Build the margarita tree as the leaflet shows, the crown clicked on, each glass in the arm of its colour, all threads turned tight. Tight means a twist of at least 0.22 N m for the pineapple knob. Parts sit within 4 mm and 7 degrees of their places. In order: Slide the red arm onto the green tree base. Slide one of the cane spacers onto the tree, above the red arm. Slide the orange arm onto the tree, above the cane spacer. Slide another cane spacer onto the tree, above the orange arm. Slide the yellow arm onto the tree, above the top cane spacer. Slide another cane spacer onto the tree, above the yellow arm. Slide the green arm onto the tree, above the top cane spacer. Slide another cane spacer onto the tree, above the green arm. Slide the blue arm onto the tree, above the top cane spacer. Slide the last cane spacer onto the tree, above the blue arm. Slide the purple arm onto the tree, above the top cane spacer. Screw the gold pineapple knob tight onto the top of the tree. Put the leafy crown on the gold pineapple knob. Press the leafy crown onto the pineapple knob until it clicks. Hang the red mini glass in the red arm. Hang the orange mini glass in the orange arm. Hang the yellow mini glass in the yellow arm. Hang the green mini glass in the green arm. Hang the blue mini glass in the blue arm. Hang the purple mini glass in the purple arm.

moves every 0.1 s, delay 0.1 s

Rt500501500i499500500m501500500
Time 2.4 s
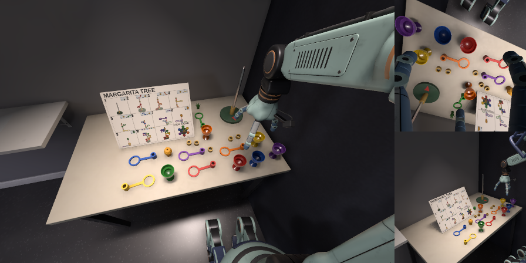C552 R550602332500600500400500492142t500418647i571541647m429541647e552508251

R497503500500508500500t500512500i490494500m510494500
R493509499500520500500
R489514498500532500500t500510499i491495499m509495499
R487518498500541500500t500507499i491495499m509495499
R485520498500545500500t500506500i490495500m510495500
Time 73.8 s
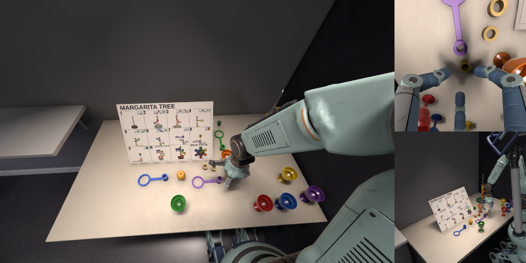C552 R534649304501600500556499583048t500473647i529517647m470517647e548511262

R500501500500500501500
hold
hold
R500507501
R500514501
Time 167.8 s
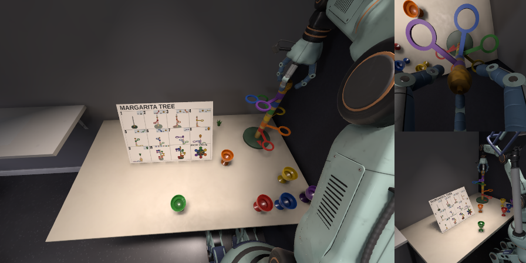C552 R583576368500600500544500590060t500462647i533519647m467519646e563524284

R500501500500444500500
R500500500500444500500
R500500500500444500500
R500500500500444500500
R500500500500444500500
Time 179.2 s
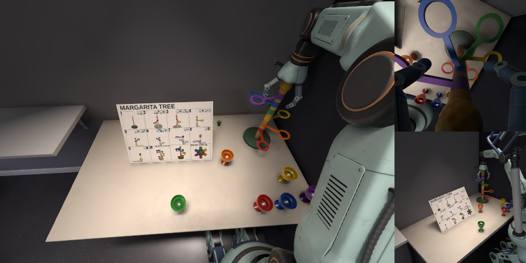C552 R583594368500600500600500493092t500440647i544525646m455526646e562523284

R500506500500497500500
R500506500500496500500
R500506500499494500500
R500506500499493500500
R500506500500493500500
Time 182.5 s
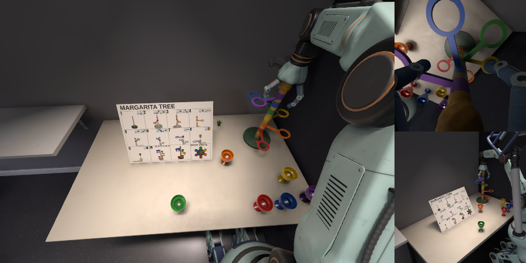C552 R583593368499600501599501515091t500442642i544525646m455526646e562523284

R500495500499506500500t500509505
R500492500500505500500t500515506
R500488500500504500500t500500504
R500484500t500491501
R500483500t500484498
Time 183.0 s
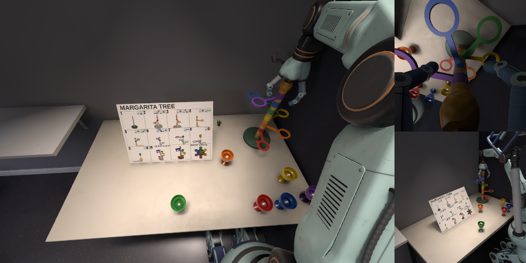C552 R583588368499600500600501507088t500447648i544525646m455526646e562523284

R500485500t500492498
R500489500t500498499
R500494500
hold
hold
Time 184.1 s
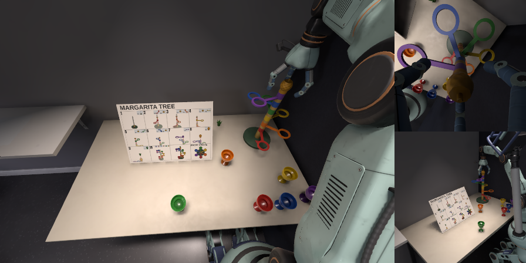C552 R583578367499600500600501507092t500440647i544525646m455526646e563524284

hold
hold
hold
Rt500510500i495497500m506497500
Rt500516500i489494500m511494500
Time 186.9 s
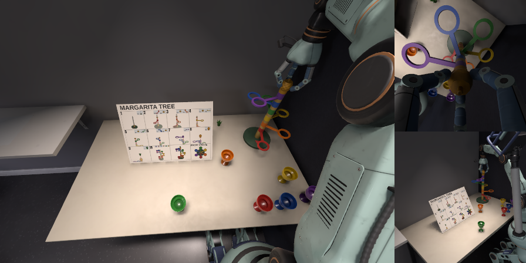C552 R583576368499600499600501507034t500475646i522513647m478513646e563524284

R500505499501506499500
R500505499500509500500
R501504499500511500500
R500504498500512500500
R500504499500511500500i454479464m538473467
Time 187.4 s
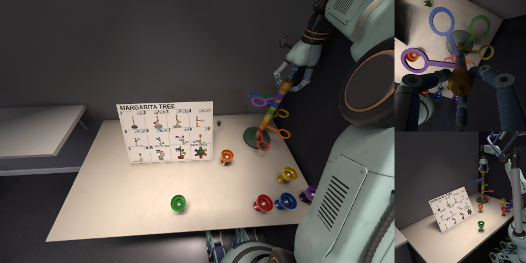C552 R583577367501600501600500491034t500475645i525510646m483515645e562523283

R500504499499508500500
Rt500533480i452482463m535471468
hold
Ri451483463m533469468
R501503500499500501500
R501503501499495501500
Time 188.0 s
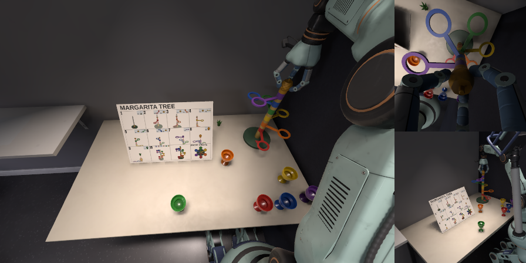C552 R583577367501600501599500485034t500476645i526509646m484516645e562523283

R501504502499490500500i450484463m533468468
R501504502499492500500
hold
hold
R500503500500501500500t500516492i467488481m523480484
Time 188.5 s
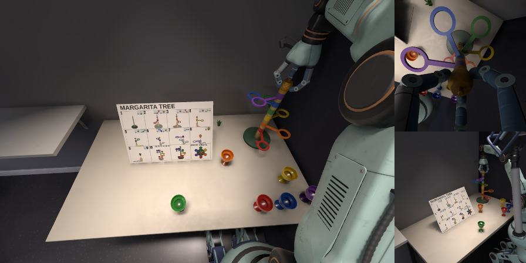C552 R584577367500600500600500497034t500475645i523512646m481514645e562523283

Rt500475501i507506500m488506500
Rt500467502i516509501m486508500
Rt500465502i517511502m485510501
R500501500t500474497i518511500m483511500
Rt500493498i512508499m485507500
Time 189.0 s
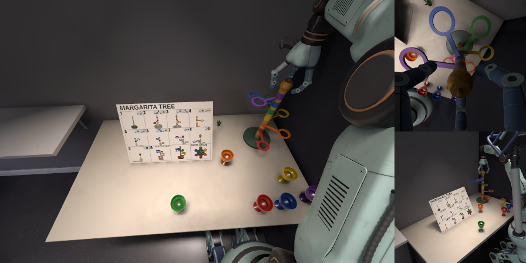C552 R583578367500600501600500497078t500441647i537520647m467521646e562523283

Rt500502500i505504499m491503500
Rt500506501
Ri499500500m500499501
hold
hold
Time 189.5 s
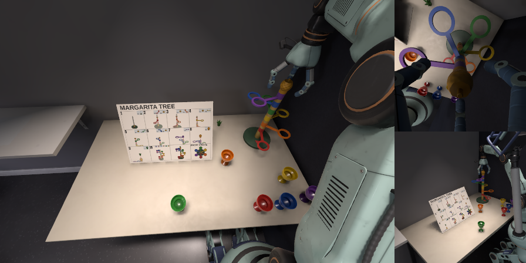C552 R584578367500600500600500496092t500440646i544526646m456525647e562523283

hold
hold
R499501500
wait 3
R501491500t500503500i505503500m494503500
R500482500
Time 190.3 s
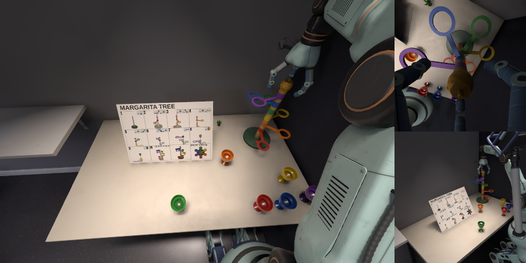C552 R583577367500600500600500496093t500441646i545526647m455526647e562523283

R500480500500496500500
R499484499500490500500
R499492498500478501500
R498498497501465503500
R498502497501457504500
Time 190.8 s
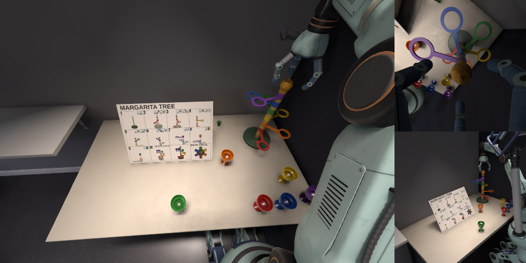C552 R583570367498600501596502529098t500443646i549528646m451528647e563523283

R498505496500455503500
R498507495499454503500
R499507493498454504500
R500510490498454504500
R501513486497455504500
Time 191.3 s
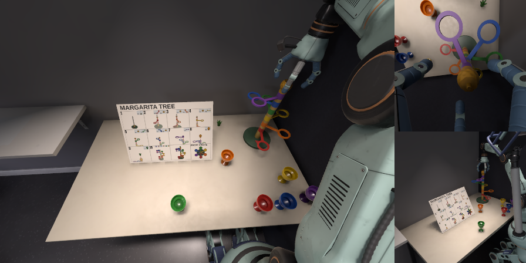C552 R582575362492600494534508594098t500443646i549528646m451528647e564523283

R504518477495459504500
R508524469494465504500
R512530463494471504500
R514535461494472503500
R513536467494466501500
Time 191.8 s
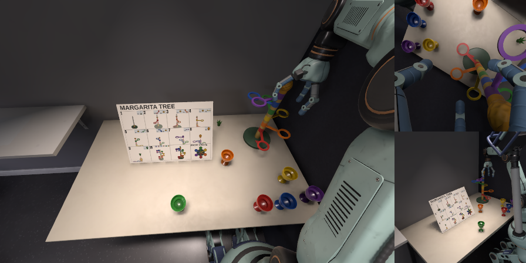C552 R587588346493598481478517596098t500443646i549528646m451528647e563519277

R511535475495459500500
R508530484495455499500
R505526491495454499500
R503523496495454498500
R503522498496453497500
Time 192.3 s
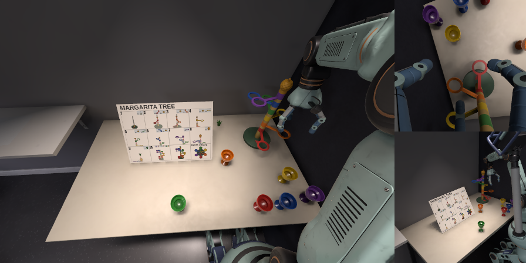C552 R592604338514596474416525548098t500443646i549528646m451528647e560517274

R502520501496453496500
R501519502496453495500
R501520503497454494500
R501520504498453493500
R501522504499454493500
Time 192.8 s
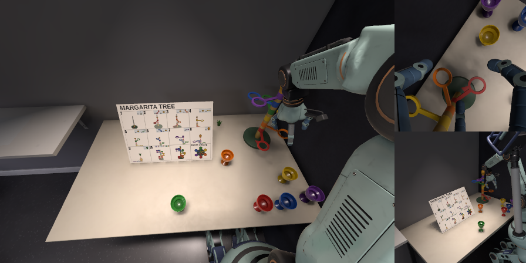C552 R594615339540591493413535465098t500443646i549528646m451528647e556515270

R500525504500456493500
R500530504501464495500
R500532503502474497500
R500528502501486498500
R500521500
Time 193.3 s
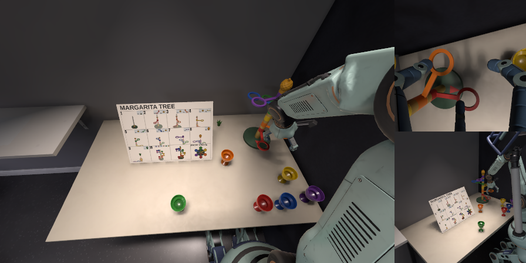C552 R594630342545588519450542424098t500443646i549528646m451528647e555514269

R500512500
R500504500501500501500
hold
hold
R501506500
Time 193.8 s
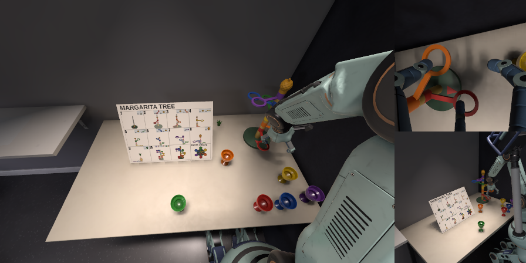C552 R594633342544588519450542424098t500443646i549528646m451528647e556515271

R501512500
R500516501500501499500
R499514501
R500509500
hold
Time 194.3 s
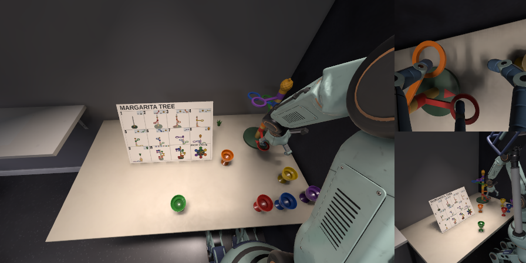C552 R594640342545587519450542424098t500443646i549528646m451528647e556518276

hold
hold
Rt500510500i501501500m504498500
hold
Rt500508500
Rt500505500
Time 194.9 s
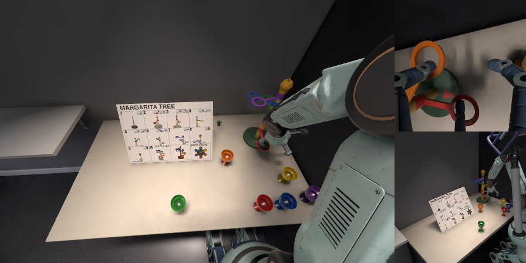C552 R594640342545587519450542425091t500450646i550529646m454527647e556518276

Rt500507500
Rt500509500
Rt500510499
Rt500509499m501498500
Rm502498500
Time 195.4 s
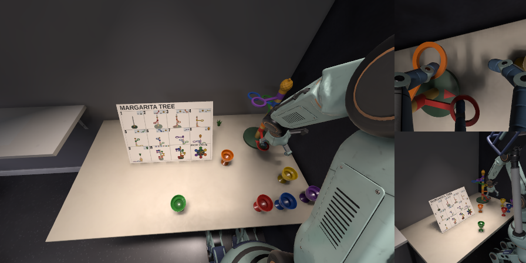C552 R594640342545587519450542425088t500455647i550529646m454527647e556518276

R499501499t500505499m503497499
Rt500502499m503496499
Rt500498499m503495499
Rt500487500i494496500m496500500
Rt500472499m492504500
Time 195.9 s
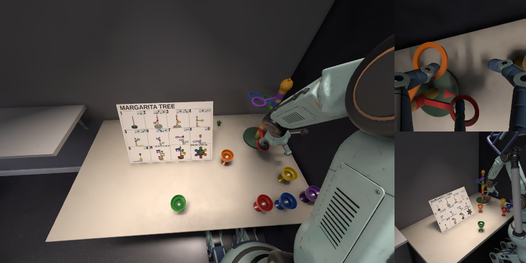C552 R594640342545587519450542424088t500452646i549528646m454525646e556518276

Rt500473499m488508500
Rt500493500m494505500
Rt500508501m501501500
Rt500511501m504498500
hold
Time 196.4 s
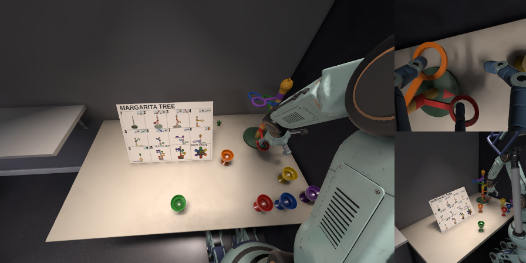C552 R594640342545587519450542424100t500438647i544525646m448530646e556518276

hold
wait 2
R500490500
R500479500500501500500
R501468499500507501500
R501461498499515503500
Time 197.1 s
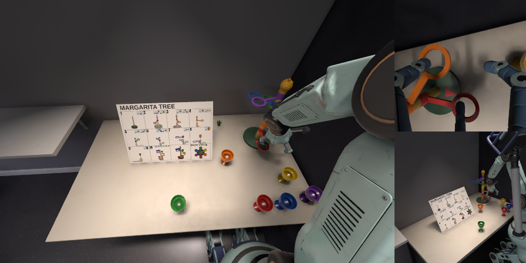C552 R594634342545587518449542425097t500440647i544525646m449530646e555515271

R501457497499528506500
R501458496499541508500
R501463496500547508500
R501467497501548508500
R500468498503548507500
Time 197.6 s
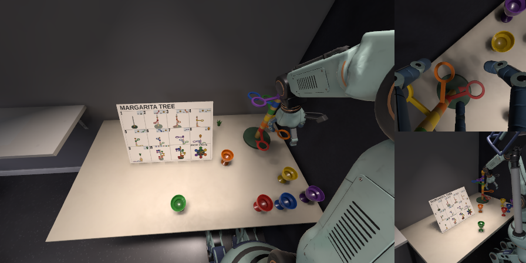C552 R594613339536593491410533473097t500440647i544525646m449530646e557515270

R500468500503547506500
R499468502504547505500
R499467504504547504500
R497463508504546502500
R495459512505545502500
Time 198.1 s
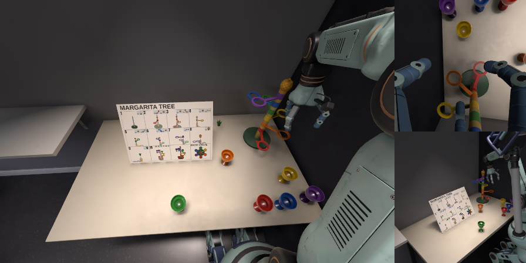C552 R592592340509597477425522563097t500440647i544525646m449529646e561517273

R491455519505539501500
R489451526506533500500
R488457531506528499500
R489464532506528499500
R491476528506534498500
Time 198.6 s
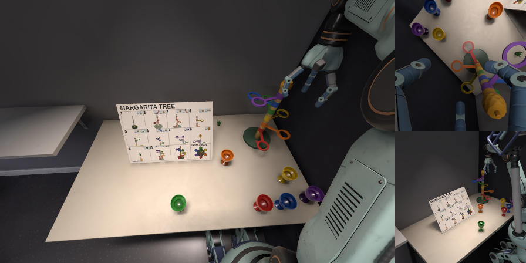C552 R587570352497599485472514595097t500440647i544525646m449529646e564522281

R494486523505541498500
R497494517504545498500
R498498513503546497500
R498501510502547497500
R498503509502547497500
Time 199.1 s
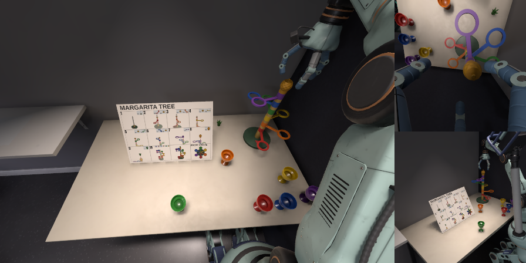C552 R584565363495600497556506583097t500440647i544525646m449529646e564524284

R499506509501546497500
R499509508501546497500
R499515507500544497500
R499519505500539497500
R500524504500526498500
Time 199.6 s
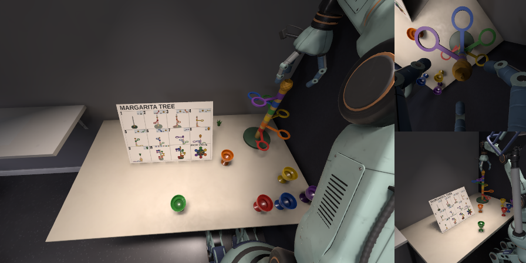C552 R583570367499600500598501522097t500440647i544525646m449529646e563524284

R500526502500512500500
R500524500500504500500
R500520500
R500511500
R500504500
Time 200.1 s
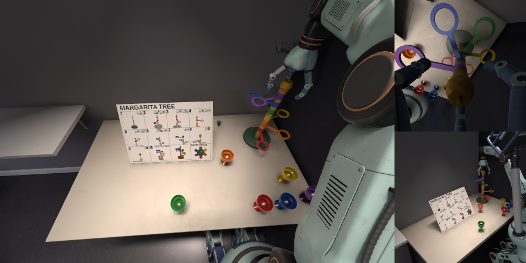C552 R583582368500600499600500504097t500440647i544525646m449529646e562524284

hold
hold
R500505500
R500512500
R500517500
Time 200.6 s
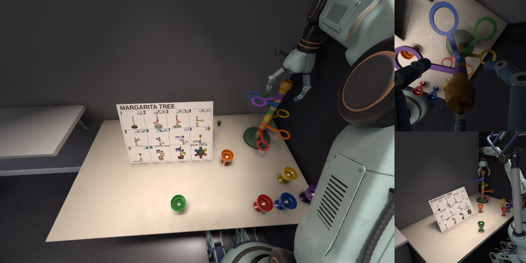C552 R583584368500600500600500504097t500440647i544525646m449529646e562523284

R500518500
R500516500
R500514500501500500500
R500511500
R500508500
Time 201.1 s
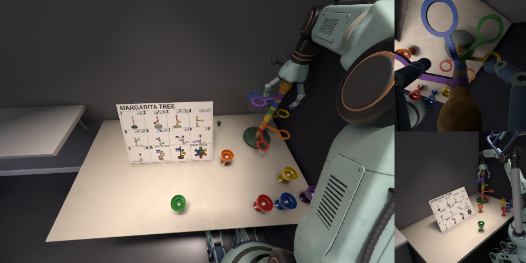C552 R583593368500600500600500504097t500440647i544525646m449529646e562523284

R500505500500498500500
R500505500500496500500
R500505500500495500500
R500505500500495500500
R500505500500495500500
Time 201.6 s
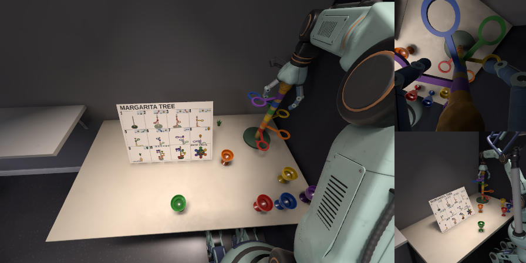C552 R583594368500600501600500510097t500440647i544525646m449529646e562523284

hold
R500504500500498500500
Rt500501500
hold
Rt500502500
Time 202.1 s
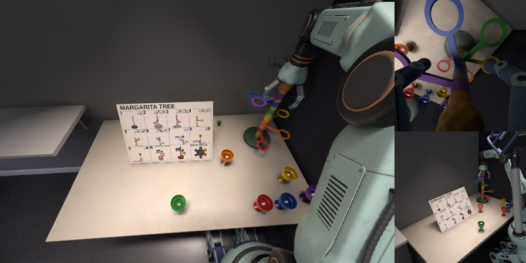C552 R583594368500600501599500514097t500440646i544525646m449529646e562523284

hold
R500505500499498500500
R500505500499497500500
R500504500500498500500
Rt500500501
hold
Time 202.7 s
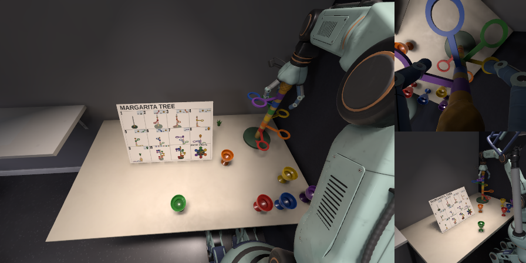C552 R583594368499600501599501516097t500440647i544525646m449529646e562523284

Rt500499500
Rt500499500
R501503500t500498499
R501501500t500497499
R500499500500501500500
R500497500500503500500
R500496500500505500500t500501500
R500495500500506500500t500503500
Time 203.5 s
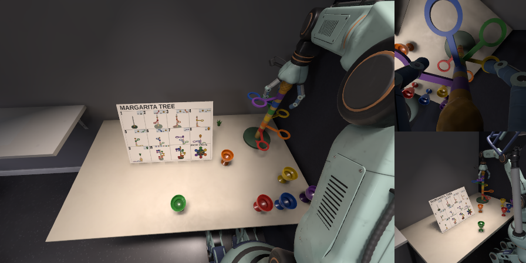C552 R583592368500600501599500512099t500437646i544525646m449529646e562523283

R500491500500505500500
R500488500500504500500
R500485500
R500484500
R500485500
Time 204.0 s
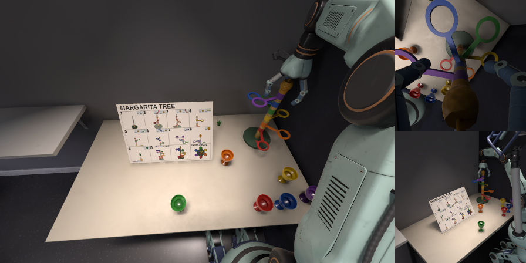C552 R583586368500600501600500506098t500440646i544525646m449529646e562523283

R500489500
R500494500
hold
hold
R500494500
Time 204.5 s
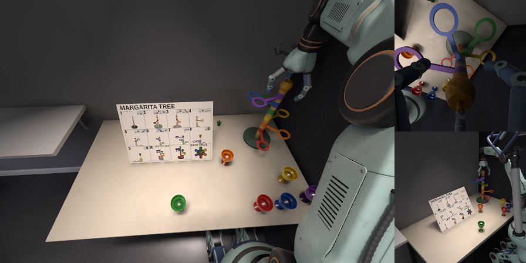C552 R583583368499600501600500506098t500440646i544525646m449529646e562523283

R500488500499500500500
R500485500
R500486500
R500491500
hold
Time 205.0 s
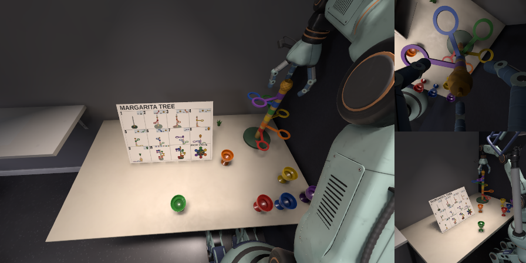C552 R583576368500600500600501506098t500440646i544525646m449529646e563524284

hold
Rt500507500i496498500m505497500
hold
Rt500506500i496498500m505497500
Rt500503500i496498500m505497500
Rt500503500i496498500m505497500
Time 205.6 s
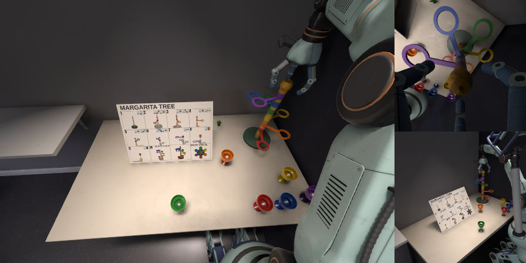C552 R583576368500600500600501506085t500447646i540523647m455526646e563524284

Rt500505500i496498500m505497500
Rt500505500i496497500m505497500
Rt500505500i496497500m504497500
Rt500505500i496497500m504498500
Rt500505500i496498500m504498500
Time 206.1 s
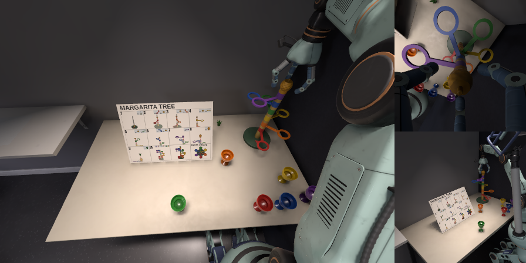C552 R583576368500600500600501506070t500454646i534519647m461522646e563524284

Rt500505500i495498500m504498500
Rt500504500i495498500m504498500
Rt500504500i496498500m504498500
Rt500504500i496497500m504498500
Rt500504500i496497500m504498500
